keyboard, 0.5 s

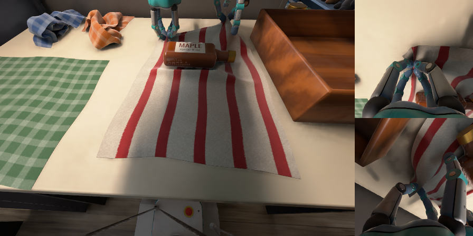R 143 151 445, 0 100 3, -100 0 6, 0, tips 0 3 120, 75 0 122, 0 16 121, -84 0 118. L -31 197 448, 1 100 4, 73 -4 68, 6, tips 0 7 124, 8 0 123, 0 -12 123, -8 0 118. Base. Head 3 54. Camera 210, 0 81 58, 100 0 0

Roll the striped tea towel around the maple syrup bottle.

R> a2 r8 s11 L> r14 s6 x5
